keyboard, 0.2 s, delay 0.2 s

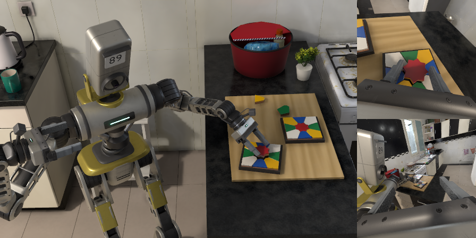R -366 817 1014, 86 9 51, 51 -3 -86, 110. L 248 1241 1402, 64 61 -47, -59 0 -81, 63. Base. Camera 2131, -4 61 79, 100 7 0

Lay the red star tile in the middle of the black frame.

L> f4 x11
